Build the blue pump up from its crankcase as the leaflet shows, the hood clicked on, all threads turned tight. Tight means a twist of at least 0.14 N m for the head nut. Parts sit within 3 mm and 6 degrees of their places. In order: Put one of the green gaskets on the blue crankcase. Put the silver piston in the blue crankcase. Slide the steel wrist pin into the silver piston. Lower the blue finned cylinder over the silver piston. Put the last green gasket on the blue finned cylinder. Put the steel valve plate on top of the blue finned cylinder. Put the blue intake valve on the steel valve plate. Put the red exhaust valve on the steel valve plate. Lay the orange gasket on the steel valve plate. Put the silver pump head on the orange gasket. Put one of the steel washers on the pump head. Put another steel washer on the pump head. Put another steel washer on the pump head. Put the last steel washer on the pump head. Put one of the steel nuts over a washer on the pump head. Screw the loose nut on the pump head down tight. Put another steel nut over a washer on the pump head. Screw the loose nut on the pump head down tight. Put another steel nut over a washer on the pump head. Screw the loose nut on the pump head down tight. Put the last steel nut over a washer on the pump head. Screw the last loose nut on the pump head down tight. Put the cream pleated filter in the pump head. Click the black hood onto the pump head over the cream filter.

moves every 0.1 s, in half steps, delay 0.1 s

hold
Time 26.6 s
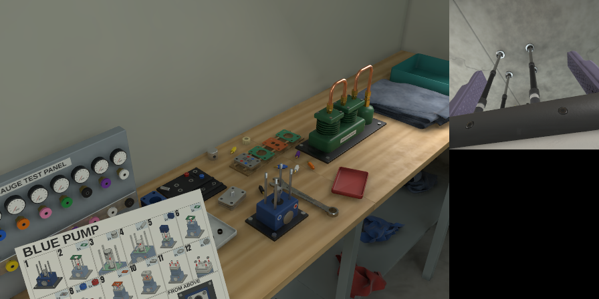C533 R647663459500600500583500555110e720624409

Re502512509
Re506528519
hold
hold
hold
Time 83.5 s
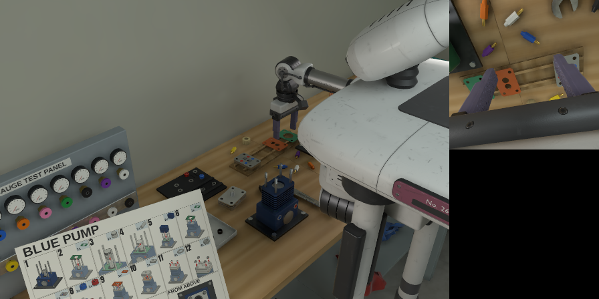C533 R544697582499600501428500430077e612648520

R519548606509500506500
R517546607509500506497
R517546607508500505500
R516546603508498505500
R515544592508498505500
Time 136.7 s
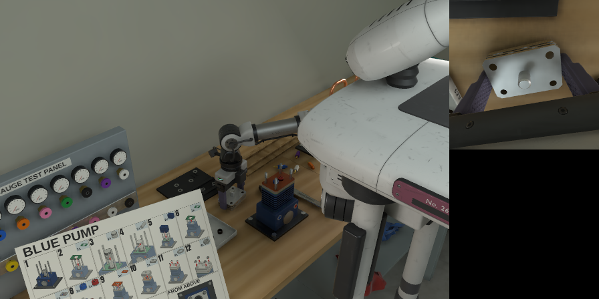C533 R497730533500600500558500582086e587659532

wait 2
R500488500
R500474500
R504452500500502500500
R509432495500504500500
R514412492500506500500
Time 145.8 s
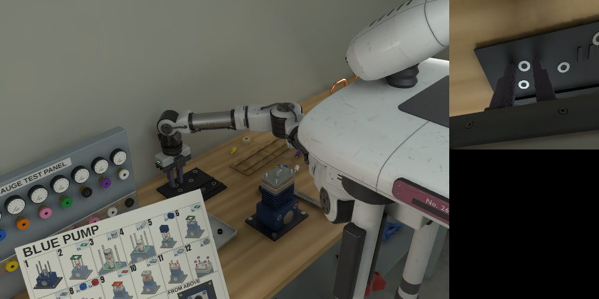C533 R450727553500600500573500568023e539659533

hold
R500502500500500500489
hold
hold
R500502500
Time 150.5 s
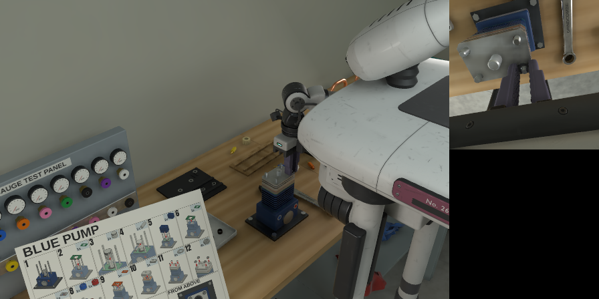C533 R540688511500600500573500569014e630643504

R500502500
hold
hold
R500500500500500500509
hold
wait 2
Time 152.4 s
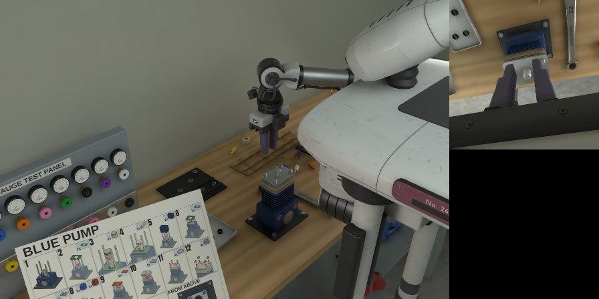C533 R522674519500600500573500569023e612630516

R404560538
R405564540
R407566539
R407566539
R405566537
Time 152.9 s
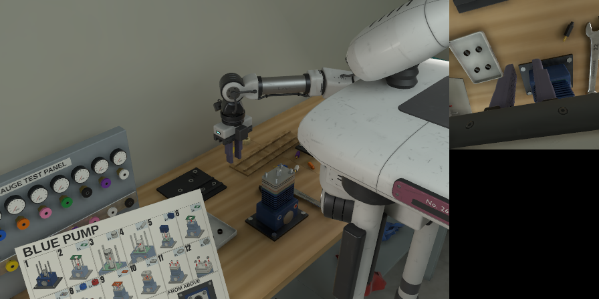C533 R497688529500600500573500569023e588634528

R404566538502500499500
R405566540
R407566539
R407566539
R408564538
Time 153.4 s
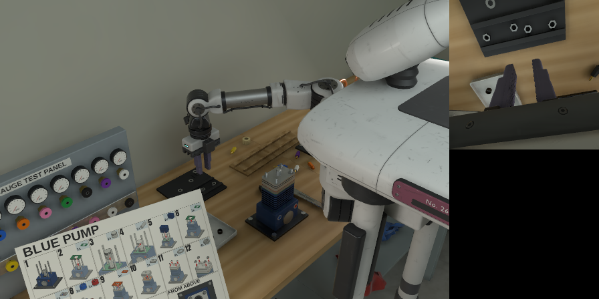C533 R473704538501600500573500569023e564643534

R418560534
R432554528
R455546518
R477536509
R493522504
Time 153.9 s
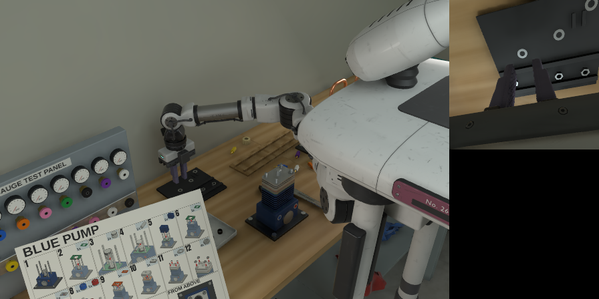C533 R454718546501600500573500568023e544652534

hold
hold
hold
R502508499
R503518498
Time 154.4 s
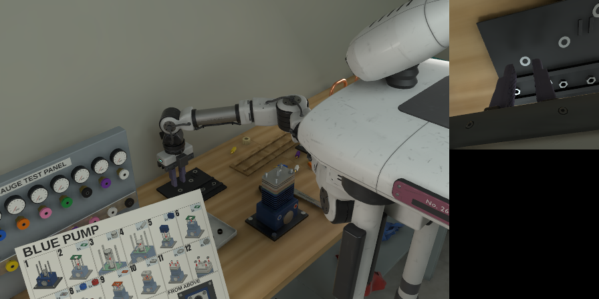C533 R454721546500600500573500568023e543653534

R505528497
R503532498
R503528498
R502520499
R500510500
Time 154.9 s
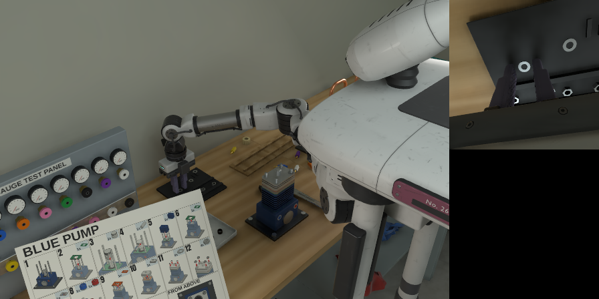C533 R454727546500600500573500568023e544656534

hold
R500502500500500500489
hold
hold
hold
hold
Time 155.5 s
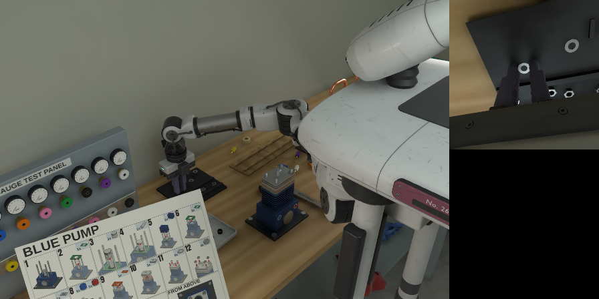C533 R454728546500600500573500568014e544657534

hold
R500488500
R502474499
R515454491
R536444478
R558436464
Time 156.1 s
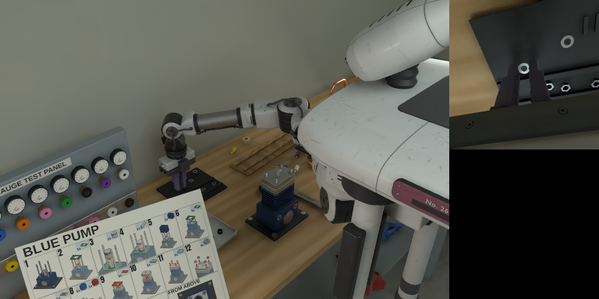C533 R455723545500600500573500568014e545654534

R575434454
R583434448
R587434446
R588434448
R585432447
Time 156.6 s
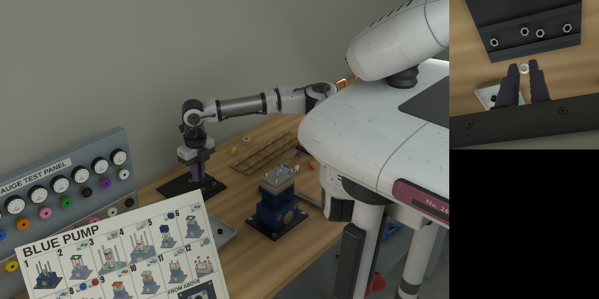C533 R474707534500600501573499569014e564643534

R585432447
R587434446
R587434446
R587434446
R587436446
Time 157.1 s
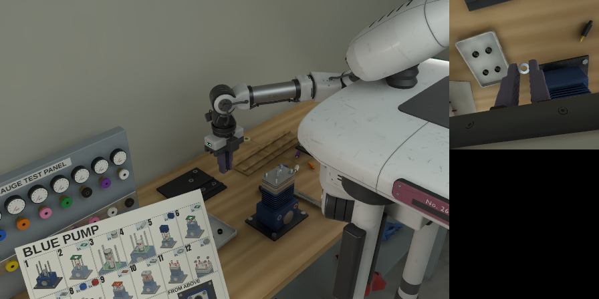C533 R495691521500600501573499569014e586633529

R590442444e588476455
R594452442e592484450
R594466442e589498450
R585490447e582514454
R571514456e569522460
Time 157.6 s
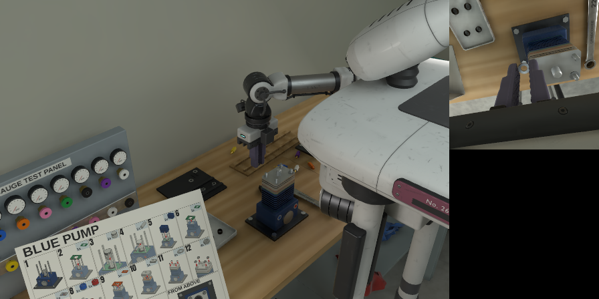C533 R518678507500600501573499569014e608629517

R544528473
R519530486
R504520495
R502508499500500500500
hold
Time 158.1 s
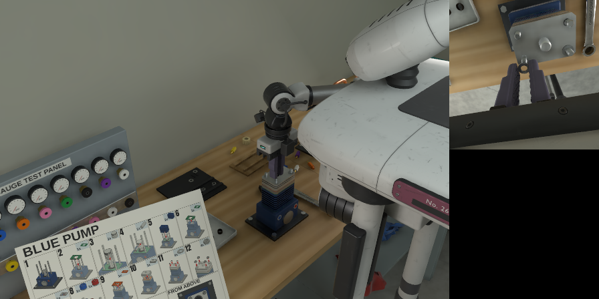C533 R529683500501600500573499569014e618633512

hold
hold
R498502501
R498508501
R498512501
R500512500
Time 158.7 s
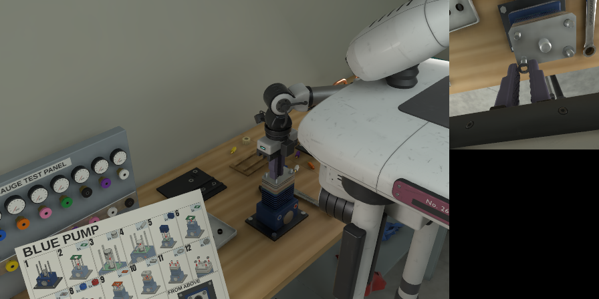C533 R529683501500600501573499569014e618634512

R500512500
R500512500
R500512500
R500512500
R500512500
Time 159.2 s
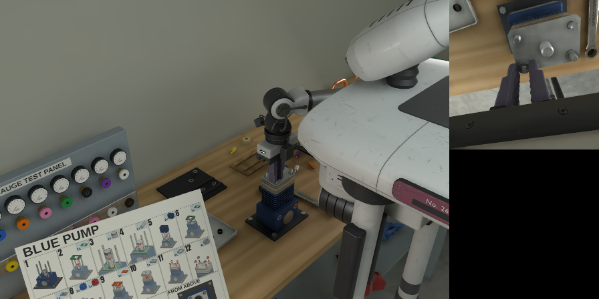C533 R528686501500600501573499569014e618635513

R500512500
R500510500
hold
hold
R500502500498500501509
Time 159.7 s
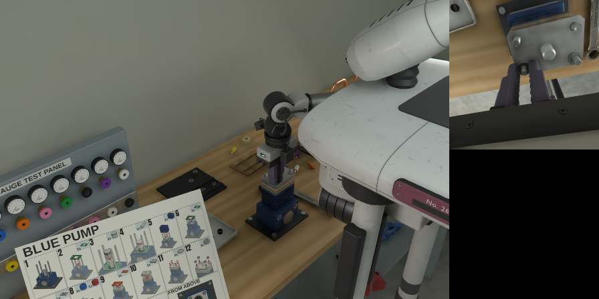C533 R528689501500600501573499569014e618636513

hold
hold
hold
hold
hold
